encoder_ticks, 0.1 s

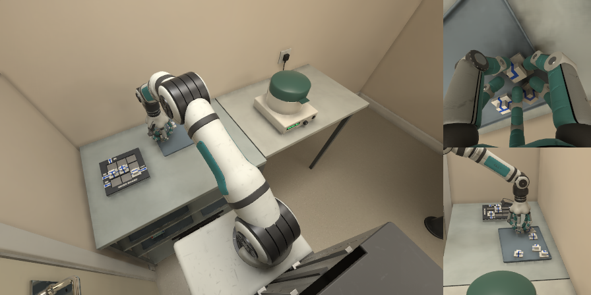R joints -8 54 71 0 54 4, 717 98 37, 0 0 -100, 100 9 0, 39, tips 0 -28 147, 26 -9 146, 16 22 147, -16 22 147, -27 -9 147. Torso joints 652. Base. Camera 8 151 790, 52 -29 -80, -49 -87 0
1952,2666,2858,2047,2665,2089,39,0,-28,147,26,-9,146,16,22,147,-16,22,147,-27,-9,147,652,0,0,2048

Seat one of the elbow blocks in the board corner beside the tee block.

1952,2671,2859,2047,2659,2090,31,0,-23,147,22,-8,146,13,18,147,-13,17,147,-22,-7,147,652,0,0,2048
